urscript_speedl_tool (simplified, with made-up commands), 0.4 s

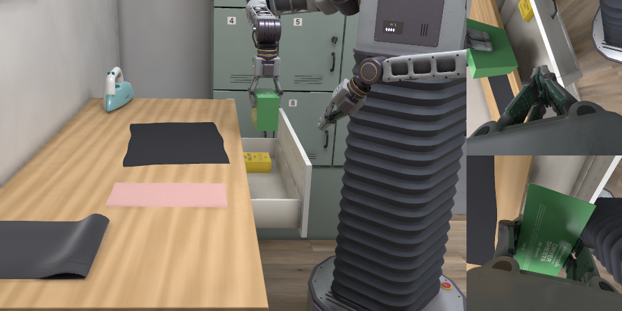R 112 380 1643, 0 100 0, 100 0 10, 69. L 286 405 1501, -48 76 43, 84 54 -4, 0. Camera 1379, 1 33 95, 100 -2 0

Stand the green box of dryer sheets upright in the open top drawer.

right: speedl(in_tool([-0.050, 0.036, 0.213, 0.00, 0.00, 0.11]), a=5)
right: rq_move(105)
left: speedl(in_tool([0.032, 0.114, 0.122, 0.40, 0.27, -0.38]), a=5)
left: rq_move(255)
